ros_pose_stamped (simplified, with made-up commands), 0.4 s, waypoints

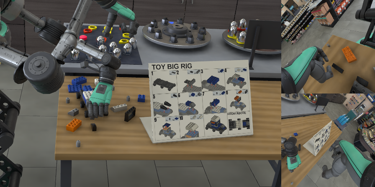R 500 -131 416, 0 0 -100, 96 29 0, 36, tips 15 12 112, 15 82 114, 6 43 74, -10 40 66, -21 39 59. L 433 -44 56, -1 1 -100, 38 92 0, 7, tips 17 -30 106, 18 -61 108, 7 -43 74, -10 -40 66, -21 -39 60. Base. Camera 344 -1588 969, 14 88 -46, 99 -12 8
right_pose: {position: {x: 0.5000, y: -0.1307, z: 0.4165}, orientation: {x: -0.595, y: -0.804, z: -0.001, w: 0.001}}
right_gripper: {position: 0.0362}
right_thumb: {thumb_x: 0.0155, thumb_y: 0.0115, thumb_z: 0.1122}
right_index: {index_x: 0.0152, index_y: 0.0819, index_z: 0.1135}
right_middle: {middle_x: 0.0060, middle_y: 0.0435, middle_z: 0.0743}
right_ring: {ring_x: -0.0097, ring_y: 0.0402, ring_z: 0.0659}
right_little: {little_x: -0.0212, little_y: 0.0390, little_z: 0.0593}
left_pose: {position: {x: 0.4331, y: -0.0443, z: 0.0565}, orientation: {x: -0.195, y: -0.981, z: -0.002, w: 0.004}}
left_gripper: {position: 0.0065}
left_thumb: {thumb_x: 0.0174, thumb_y: -0.0304, thumb_z: 0.1058}
left_index: {index_x: 0.0180, index_y: -0.0608, index_z: 0.1078}
left_middle: {middle_x: 0.0066, middle_y: -0.0431, middle_z: 0.0741}
left_ring: {ring_x: -0.0096, ring_y: -0.0402, ring_z: 0.0658}
left_little: {little_x: -0.0213, little_y: -0.0388, little_z: 0.0596}
base: {forward: 0.0000, left: 0.0000, turn_left: 0.000}

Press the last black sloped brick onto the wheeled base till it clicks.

right_pose: {position: {x: 0.4999, y: -0.1306, z: 0.4164}, orientation: {x: -0.595, y: -0.804, z: -0.002, w: 0.001}}
right_gripper: {position: 0.0367}
right_thumb: {thumb_x: 0.0154, thumb_y: 0.0115, thumb_z: 0.1122}
right_index: {index_x: 0.0153, index_y: 0.0825, index_z: 0.1132}
right_middle: {middle_x: 0.0061, middle_y: 0.0435, middle_z: 0.0744}
right_ring: {ring_x: -0.0098, ring_y: 0.0406, ring_z: 0.0657}
right_little: {little_x: -0.0208, little_y: 0.0386, little_z: 0.0588}
left_pose: {position: {x: 0.4340, y: -0.0443, z: 0.0500}, orientation: {x: -0.196, y: -0.981, z: -0.001, w: 0.003}}
left_gripper: {position: 0.0045}
left_thumb: {thumb_x: 0.0174, thumb_y: -0.0324, thumb_z: 0.1058}
left_index: {index_x: 0.0181, index_y: -0.0612, index_z: 0.1083}
left_middle: {middle_x: 0.0065, middle_y: -0.0434, middle_z: 0.0742}
left_ring: {ring_x: -0.0097, ring_y: -0.0402, ring_z: 0.0660}
left_little: {little_x: -0.0213, little_y: -0.0390, little_z: 0.0596}
base: {forward: 0.0000, left: 0.0001, turn_left: 0.000}
